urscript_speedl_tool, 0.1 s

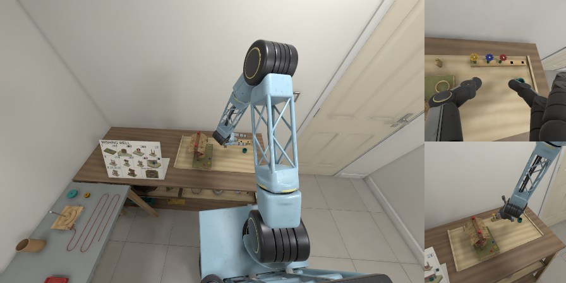R 127 822 711, 27 77 57, 96 -18 -20, 57, tips 0 -41 176, 30 123 159, 0 39 178, -30 122 159. Camera 998, 0 76 64, 100 0 0

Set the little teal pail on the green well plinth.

speedl(in_tool([-0.035, 0.078, 0.075, -0.35, -0.08, 0.40]), a=5)
rq_move(159)
set_thumb([0.000, 0.000, 0.000])
set_index([0.000, 0.000, 0.000])
set_middle([0.000, 0.000, 0.000])
set_ring([0.000, 0.009, -0.010])
